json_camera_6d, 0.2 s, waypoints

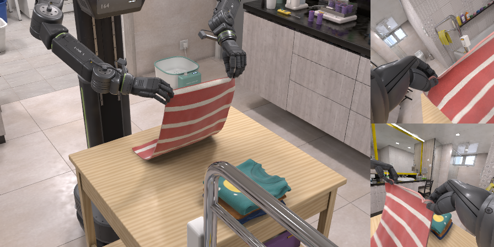R -53 -91 1446, 66 38 65, 74 -14 -66, 0, tips 13 36 103, 18 47 106, 4 49 105, -10 43 103, -24 45 92. L 150 -162 1562, -2 99 14, -43 -13 89, 0, tips 15 -37 103, 18 -48 105, 4 -47 105, -11 -42 102, -23 -45 92. Base. Camera 1776, -1 -87 -50
{"right": {"position": [-0.053, -0.091, 1.446], "rotation": [0.165, -0.914, 0.371, 0.736, -0.136, -0.663], "gripper": 0.000, "thumb": [0.013, 0.036, 0.103], "index": [0.018, 0.047, 0.106], "middle": [0.004, 0.049, 0.105], "ring": [-0.010, 0.043, 0.103], "little": [-0.024, 0.045, 0.092]}, "left": {"position": [0.150, -0.162, 1.562], "rotation": [-0.903, 0.036, -0.428, -0.429, -0.133, 0.893], "gripper": 0.000, "thumb": [0.015, -0.037, 0.103], "index": [0.018, -0.048, 0.105], "middle": [0.004, -0.047, 0.105], "ring": [-0.011, -0.042, 0.102], "little": [-0.023, -0.045, 0.092]}, "base": [0.000, 0.000, 0.000]}

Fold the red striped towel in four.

{"right": {"position": [-0.056, -0.095, 1.446], "rotation": [0.164, -0.913, 0.374, 0.735, -0.140, -0.664], "gripper": 0.000, "thumb": [0.015, 0.052, 0.096], "index": [0.017, 0.036, 0.101], "middle": [0.004, 0.045, 0.103], "ring": [-0.010, 0.043, 0.103], "little": [-0.023, 0.045, 0.092]}, "left": {"position": [0.148, -0.166, 1.564], "rotation": [-0.903, 0.037, -0.428, -0.429, -0.129, 0.894], "gripper": 0.000, "thumb": [0.015, -0.052, 0.096], "index": [0.017, -0.038, 0.101], "middle": [0.004, -0.043, 0.103], "ring": [-0.011, -0.042, 0.102], "little": [-0.023, -0.045, 0.092]}, "base": [0.022, 0.000, 0.003]}
